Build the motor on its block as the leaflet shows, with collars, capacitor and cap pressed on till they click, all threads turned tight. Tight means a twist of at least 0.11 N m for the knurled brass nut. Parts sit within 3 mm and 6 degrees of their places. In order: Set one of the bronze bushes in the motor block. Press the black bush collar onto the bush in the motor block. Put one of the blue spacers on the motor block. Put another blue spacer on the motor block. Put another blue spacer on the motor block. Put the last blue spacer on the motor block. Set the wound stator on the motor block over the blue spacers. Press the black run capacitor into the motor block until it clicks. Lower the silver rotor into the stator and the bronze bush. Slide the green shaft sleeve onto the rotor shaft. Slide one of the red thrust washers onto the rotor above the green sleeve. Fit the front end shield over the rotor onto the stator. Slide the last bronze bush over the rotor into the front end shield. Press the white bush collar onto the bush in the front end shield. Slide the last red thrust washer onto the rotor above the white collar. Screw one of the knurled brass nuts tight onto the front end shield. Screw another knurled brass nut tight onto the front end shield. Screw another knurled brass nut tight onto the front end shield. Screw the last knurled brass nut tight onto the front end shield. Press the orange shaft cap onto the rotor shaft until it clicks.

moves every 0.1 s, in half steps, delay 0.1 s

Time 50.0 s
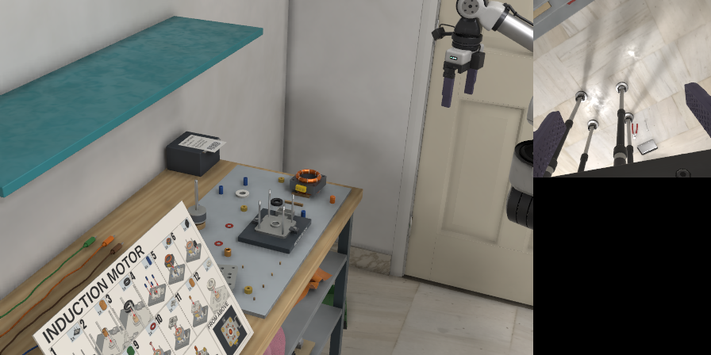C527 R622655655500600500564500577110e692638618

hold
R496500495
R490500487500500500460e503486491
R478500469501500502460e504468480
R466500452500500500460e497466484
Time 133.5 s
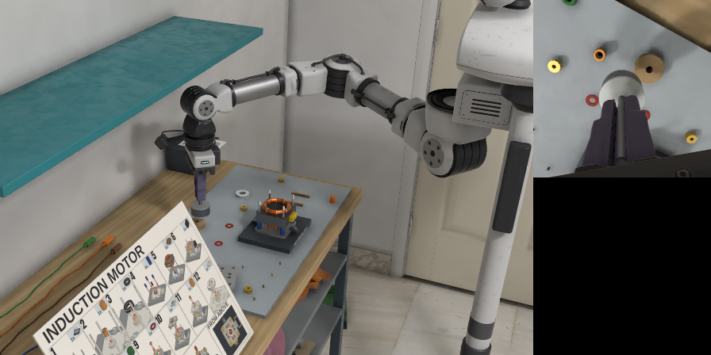C527 R471702608500600500479500598008e549640654

R552484414500530500500e498478494
R564480424500530498500e506478500
R580466450498530498500e528468512
R592456478498530500500e550460522
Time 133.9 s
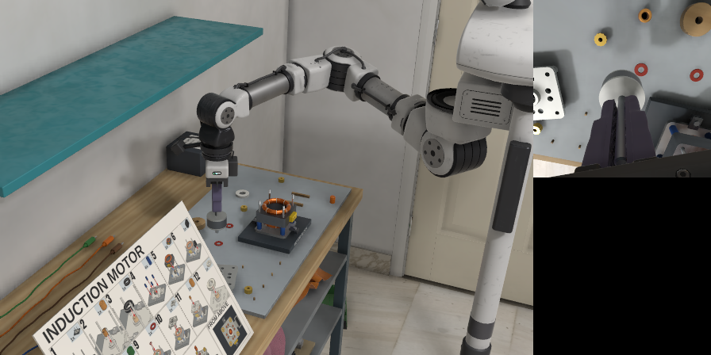C527 R483698594500600500498500600008e550634654

R594452514500532500500
R588452544500532498500
R578462566500530498500
R568474576500530500500e604486536
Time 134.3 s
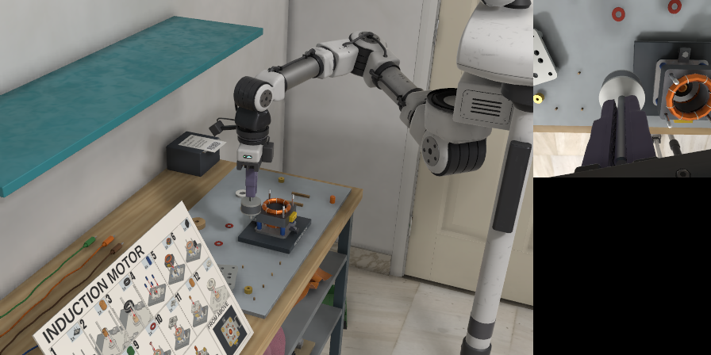C527 R503689603500600500523500597008e568628662

R558488574500528500500e596490528
R546496566500524500500e580498520
R530506548500516498500e556502514
R518514530500510500500
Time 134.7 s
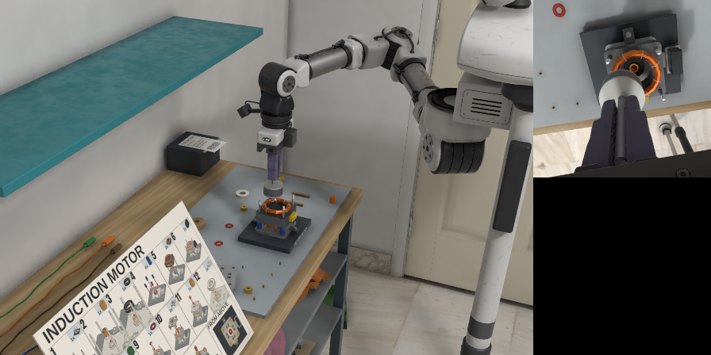C527 R511688615500600500537500593008e585627666

R508522514500504500500
R502528504
R500522500
R500510500
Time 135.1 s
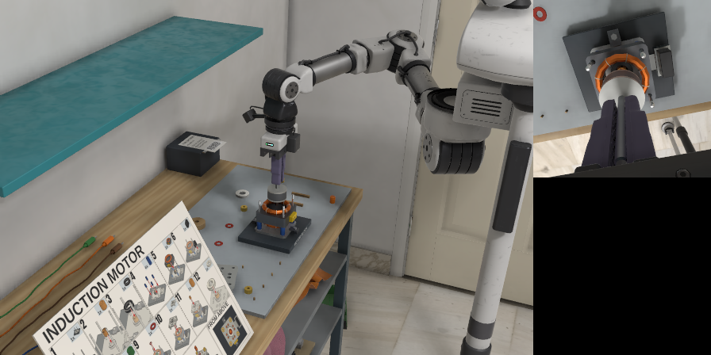C527 R512694616500600500539500592008e587630667

hold
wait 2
R500500500
R498502500
R498512500
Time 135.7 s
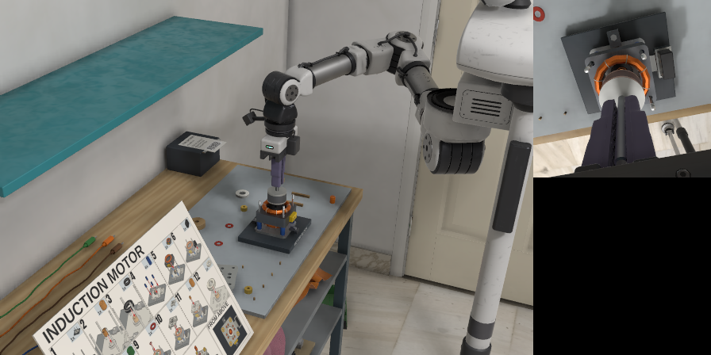C527 R512695616500600500539500592008e587630667

R500520500
R502520500
R500514500
R500510500
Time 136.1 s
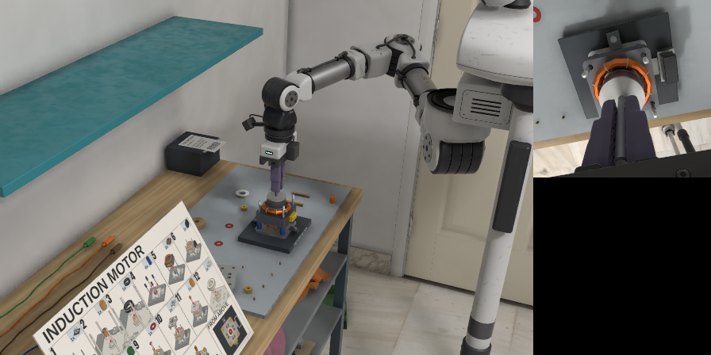C527 R512699616500600500539500592008e586633668

R500508500
R500504500
hold
hold
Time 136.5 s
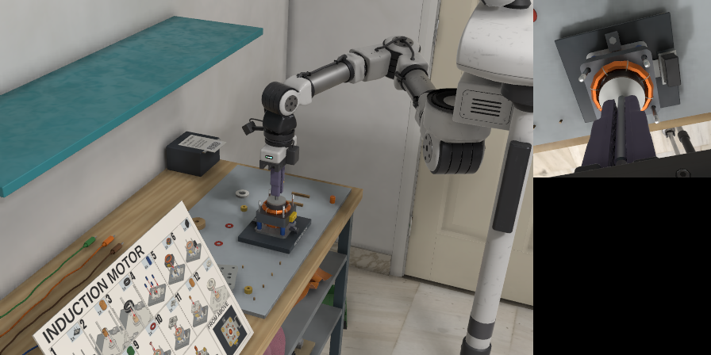C527 R512701616500600500539500592008e586634668

R500516500e498502500
R500532500e496510502
R500530500e496512502
R500516500e498510502
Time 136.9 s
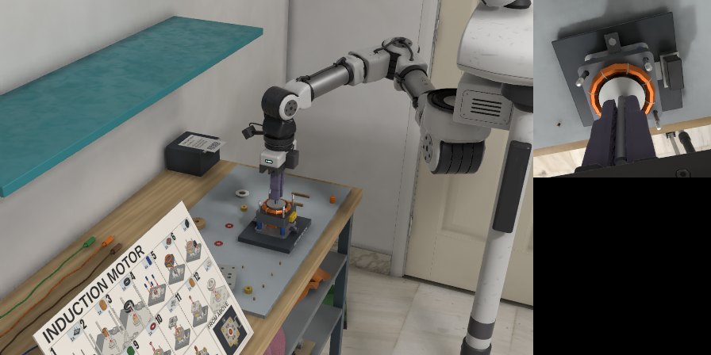C527 R512705617500600500539500592008e585635668

Re500502500
R500502500
hold
hold
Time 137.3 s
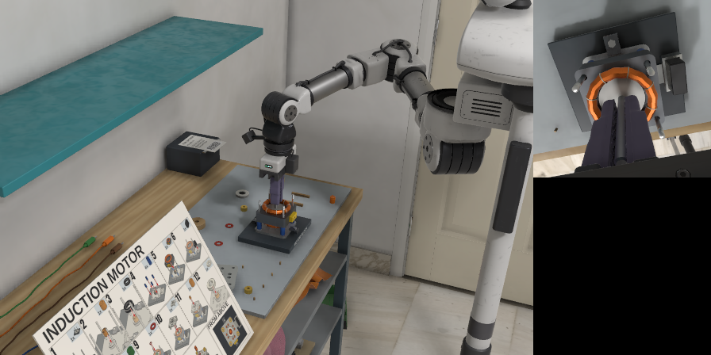C527 R512706617500600500539500592008e585635668

R500498500
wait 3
R500500500500500500510
R500500500500500500506
hold
